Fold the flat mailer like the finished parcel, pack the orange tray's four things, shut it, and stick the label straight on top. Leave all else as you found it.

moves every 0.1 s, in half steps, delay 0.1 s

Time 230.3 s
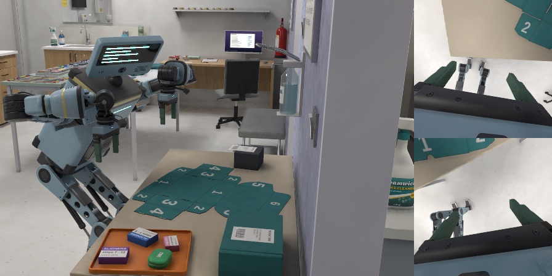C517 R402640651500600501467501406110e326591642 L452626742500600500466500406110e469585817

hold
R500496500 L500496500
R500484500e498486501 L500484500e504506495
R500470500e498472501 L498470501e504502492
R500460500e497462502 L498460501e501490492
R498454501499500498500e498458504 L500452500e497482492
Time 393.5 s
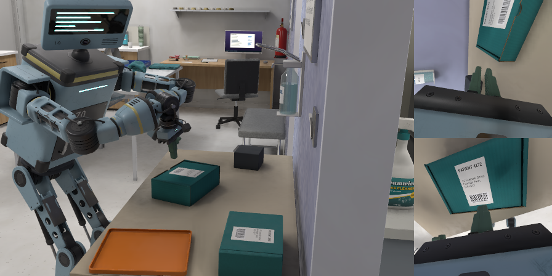C517 R462635641510598518455521413000e390603593 L467634686577550461455586523010e469596770

R431470426
R430470425e429488438
R432470424500500500500e425468436
R432470424e422466441
R436472430e428478456
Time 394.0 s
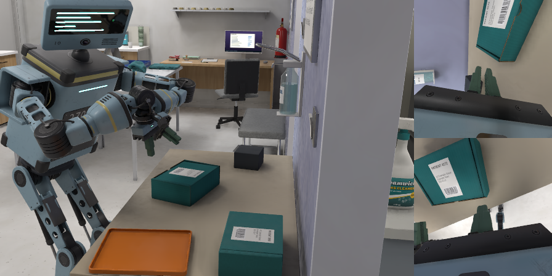C517 R443626620510598518455521413000e371598576 L467634686577550461455586523010e469596770

R462482458e458488476
hold
R501502502
hold
R497498500500500500540 L497498500500500500540
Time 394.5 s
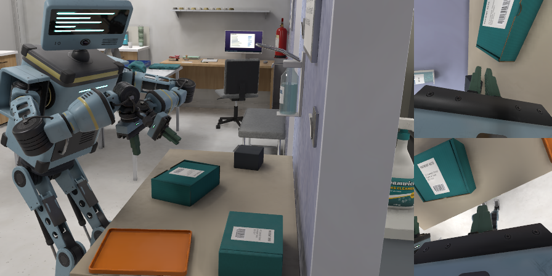C517 R436623613510598518455521413000e365597573 L467634686577550461455586523010e469596770

R485486506500500500540 L485486506500500500540
R472472516500500500540e486478491 L473474515500500500540
R466466518500500500540e481468487 L475476513500500500533
R467468516500500500528e485472489
R481482511 L497498500
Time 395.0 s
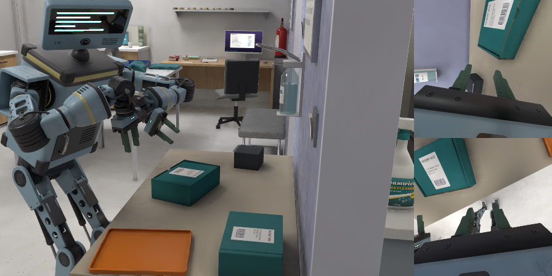C517 R430617616510598518455521413054e362591571 L462629688577550460455586523060e470595769

R495494504
R500500500
hold
hold
hold
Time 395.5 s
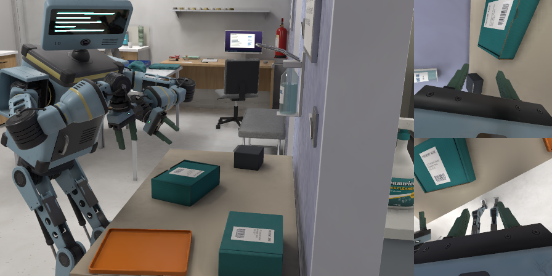C517 R428616617510598518455521413060e361591571 L463629688577550461455586523060e470595769

hold
hold
hold
hold
hold
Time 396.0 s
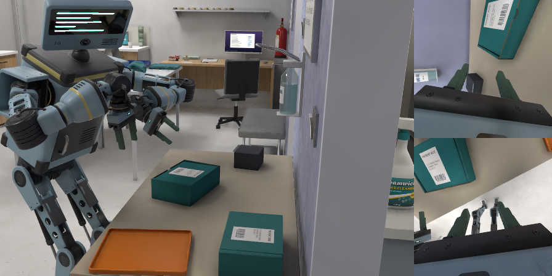C517 R428616617510598518455521413060e361591571 L463629688577550461455586523060e470595768

done
